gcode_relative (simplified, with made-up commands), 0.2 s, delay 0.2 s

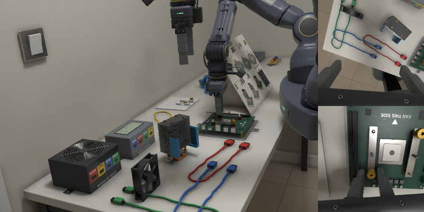R 391 -93 54, 0 0 -100, 16 99 0, 23. L 444 303 343, 0 0 -100, 0 -100 0, 110. Base. Camera 320 1186 500, 22 -93 -31, -98 -20 -10

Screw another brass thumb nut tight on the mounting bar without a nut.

T1 G91 G1 X0.0 Y0.0 Z0.0 A0.0 B0.0 C0.0 S10.0
